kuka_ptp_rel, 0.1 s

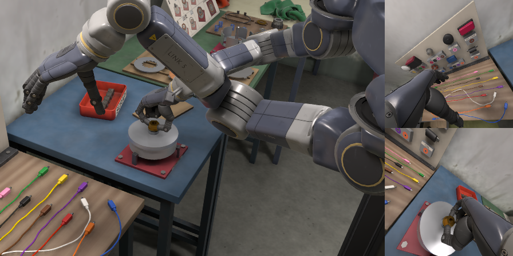R joints 61 58 -100 113 21 -86 78, 465 -231 92, 1 1 -100, 91 -42 0, 11, tips 17 28 107, 18 64 107, 6 45 63, -10 42 56, -22 42 51. L joints -43 75 40 81 -48 -98 -13, 590 67 337, 0 0 -100, -100 0 0, 96, tips 15 12 123, 21 -106 124, 4 -106 125, -13 -107 122, -28 -104 102. Torso joints 622. Base. Camera 351 742 803, 1 -81 -58, -99 -8 9

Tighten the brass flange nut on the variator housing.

R: PTP_REL {A1 0.14, A2 -0.08, A3 -0.13, A4 0.10, A5 -0.11, A6 0.01, A7 0.02}
R: GRIP(16.4)
R: SET_thumb({thumb_x 0.0, thumb_y -1.8, thumb_z 0.1})
R: SET_index({index_x -0.3, index_y 1.7, index_z 0.0})
